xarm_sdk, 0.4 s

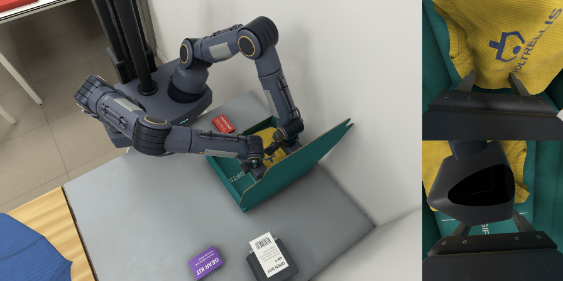R 507 184 37, 0 18 -98, 100 0 0, 88. L 500 348 25, 0 19 -98, -100 0 0, 74. Base. Camera 781 -181 985, -43 27 -86, 52 85 0
right.set_servo_cartesian([506.6, 184.2, 36.6, 179.9, -10.3, 89.9])
right.set_gripper_position(677)
left.set_servo_cartesian([500.3, 348.2, 25.0, 179.9, 11.2, -90.1])
left.set_gripper_position(570)
base.move(0.0, 0.0, 0.0)

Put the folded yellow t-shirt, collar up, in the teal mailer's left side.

right.set_servo_cartesian([493.4, 178.9, 84.2, 180.1, -12.0, 89.9])
right.set_gripper_position(653)
left.set_servo_cartesian([499.5, 348.4, 23.5, 180.1, 11.2, -90.0])
left.set_gripper_position(572)
